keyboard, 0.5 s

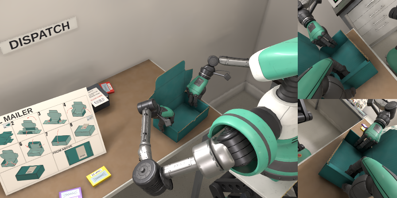R 239 1094 1117, -1 100 -1, -71 -1 -70, 3, tips 14 37 123, 23 55 125, 6 55 126, -11 43 56, -22 42 51. L 86 1103 969, -2 100 2, -74 0 -68, 12, tips 18 -27 125, 24 -54 125, 6 -55 122, -10 -47 61, -21 -42 51. Base. Camera 1137, 1 69 72, 100 -1 0

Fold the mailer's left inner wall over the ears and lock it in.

R> x3 L> z9 thumb -2 -3 0 index 0 -7 1 middle 0 -6 3 ring 0 8 7 little 0 3 6
